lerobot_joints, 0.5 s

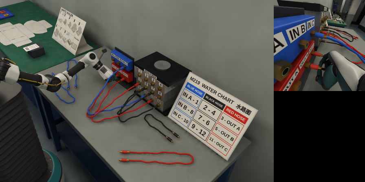R joints 43 12 54 -35 -81 117, 610 -481 916, 47 -19 -86, -38 -92 0, 0, tips 16 36 106, 19 56 108, 7 45 63, -10 43 55, -22 42 51. Torso joints 363. Base. Camera -603 -1311 2010, 68 37 -64, 48 -88 1
{"j1.pos": 43.2, "j2.pos": 12.3, "j3.pos": 54.1, "j4.pos": -35.1, "j5.pos": -81.0, "j6.pos": 116.8, "grip.pos": 0, "thumb_x.pos": 15.8, "thumb_y.pos": 36.1, "thumb_z.pos": 106.1, "index_x.pos": 19.0, "index_y.pos": 56.0, "index_z.pos": 108.3, "middle_x.pos": 6.8, "middle_y.pos": 44.8, "middle_z.pos": 62.7, "ring_x.pos": -9.7, "ring_y.pos": 43.3, "ring_z.pos": 55.5, "little_x.pos": -22.1, "little_y.pos": 42.1, "little_z.pos": 50.6, "t1.pos": 363.0, "forward.pos": 0.0, "left.pos": 0.0, "turn_left.pos": 0.0}

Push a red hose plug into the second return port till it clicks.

{"j1.pos": 44.1, "j2.pos": 11.8, "j3.pos": 53.2, "j4.pos": -35.7, "j5.pos": -80.7, "j6.pos": 117.0, "grip.pos": 0, "thumb_x.pos": 19.5, "thumb_y.pos": 53.8, "thumb_z.pos": 95.1, "index_x.pos": 22.3, "index_y.pos": 37.9, "index_z.pos": 96.2, "middle_x.pos": 6.8, "middle_y.pos": 44.8, "middle_z.pos": 62.6, "ring_x.pos": -9.8, "ring_y.pos": 43.5, "ring_z.pos": 55.4, "little_x.pos": -21.7, "little_y.pos": 42.1, "little_z.pos": 50.6, "t1.pos": 363.1, "forward.pos": 0.0, "left.pos": 0.0, "turn_left.pos": 0.0}
